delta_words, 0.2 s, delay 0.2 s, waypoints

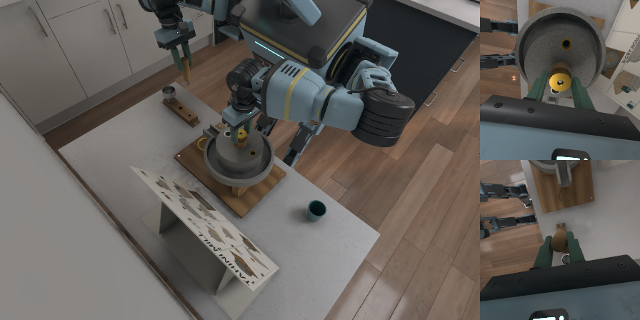R -154 572 768, 19 97 -18, -69 0 -73, 25. L 31 642 542, 0 100 1, -71 0 -71, 43. Base. Camera 864, 4 82 57, 100 -4 0

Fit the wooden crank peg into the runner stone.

R right 0 tipaway 0 close 6 L down 1 near 1 cw 3 close 13 B499500501
